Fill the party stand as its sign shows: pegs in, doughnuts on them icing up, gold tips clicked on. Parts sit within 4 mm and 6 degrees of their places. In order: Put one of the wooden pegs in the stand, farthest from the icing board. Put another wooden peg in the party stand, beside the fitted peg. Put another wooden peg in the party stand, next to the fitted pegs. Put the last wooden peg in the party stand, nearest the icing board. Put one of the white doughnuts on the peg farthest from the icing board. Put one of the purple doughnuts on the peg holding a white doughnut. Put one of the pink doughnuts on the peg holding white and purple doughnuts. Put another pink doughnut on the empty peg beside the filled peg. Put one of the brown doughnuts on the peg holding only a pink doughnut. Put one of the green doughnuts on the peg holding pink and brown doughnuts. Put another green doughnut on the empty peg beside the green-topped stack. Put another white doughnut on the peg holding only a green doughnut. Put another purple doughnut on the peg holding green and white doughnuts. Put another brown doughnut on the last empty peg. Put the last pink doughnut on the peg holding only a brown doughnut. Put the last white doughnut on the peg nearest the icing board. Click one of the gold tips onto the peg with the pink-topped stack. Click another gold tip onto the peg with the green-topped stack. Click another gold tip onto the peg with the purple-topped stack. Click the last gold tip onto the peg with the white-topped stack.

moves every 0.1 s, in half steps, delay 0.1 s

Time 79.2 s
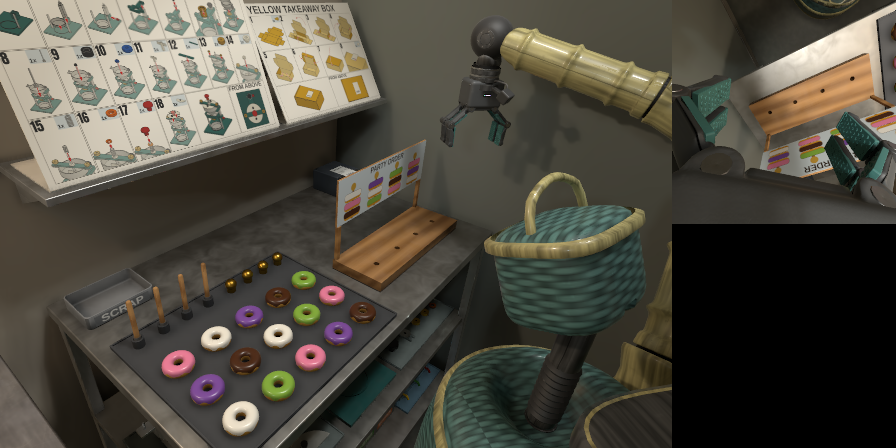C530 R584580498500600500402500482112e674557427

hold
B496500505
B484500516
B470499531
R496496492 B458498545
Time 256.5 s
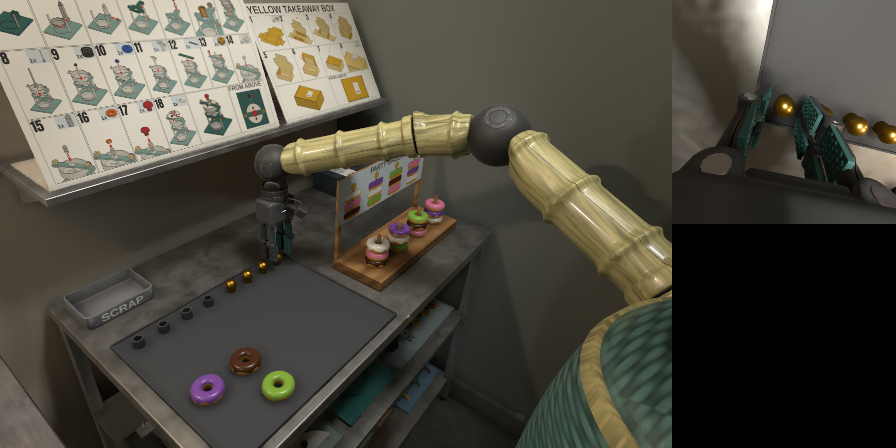C530 R468651483500600500437500422038e579562449

R500520497
R500510500
hold
hold
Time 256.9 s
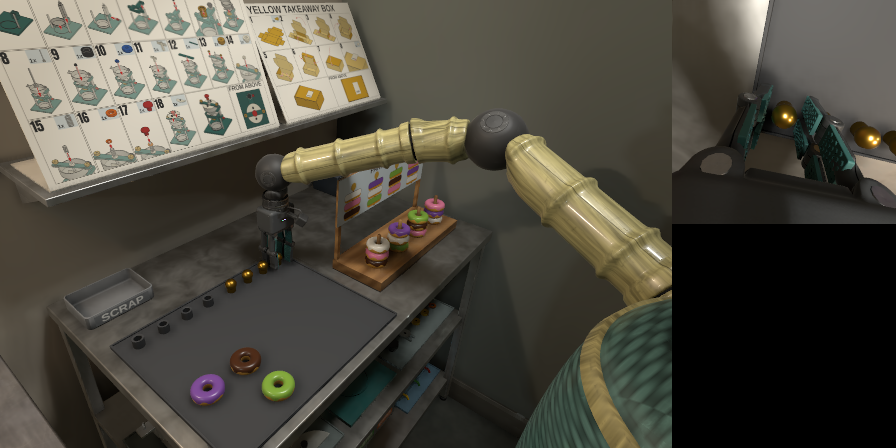C530 R468654483500600500437500422038e578563449

hold
R500498500500500500462
hold
hold
hold
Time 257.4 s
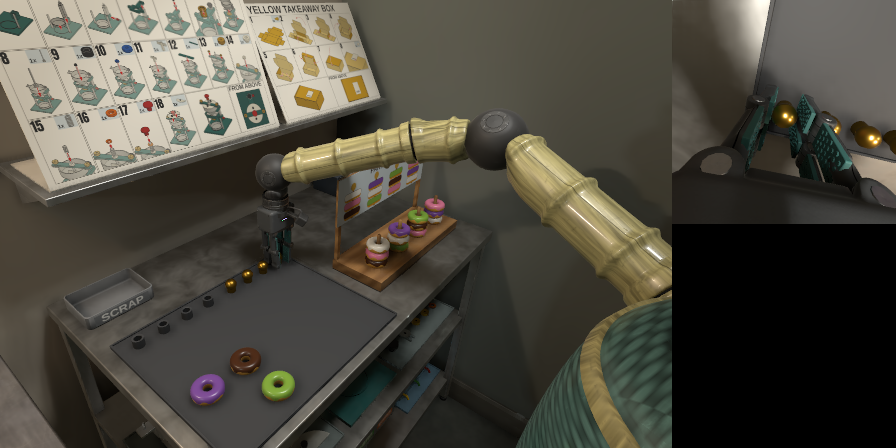C530 R468654483500600500437500422024e578563449

R498490499
R498472499
R509448491
R526428481e538454498
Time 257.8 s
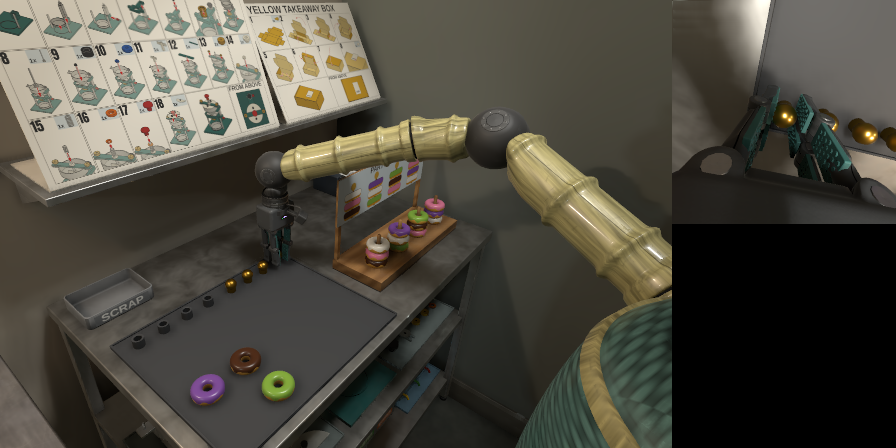C530 R468650482500600500437500422023e579559448

R545424468
R563434454
R572446444e580436501
R578454440
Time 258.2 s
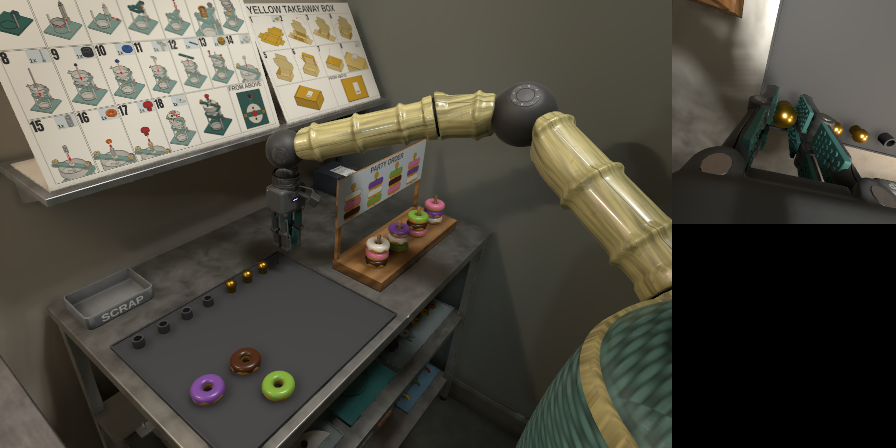C530 R479635474500600501437501422023e595545448

R582458441
R582460441e582450492
R584460445e586458493
R589460455e587462491
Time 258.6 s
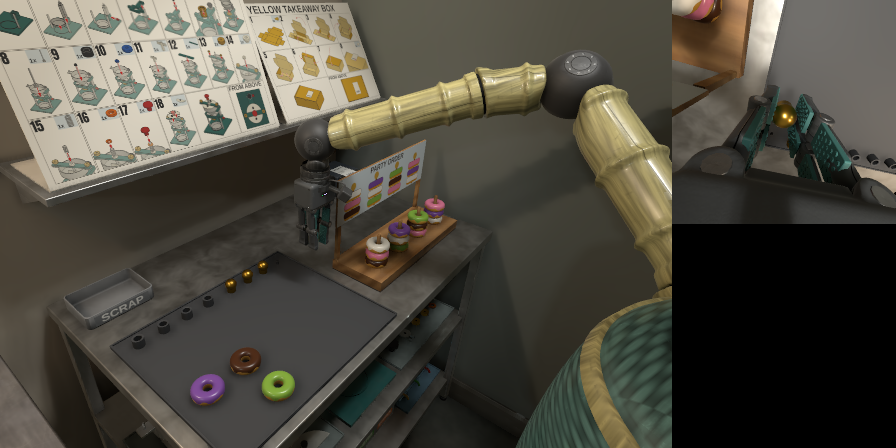C530 R496626461499600501437501422023e613533446

R591464479e590472495
R591474511e588488501
R584486544e581502507
R576494569e571514511
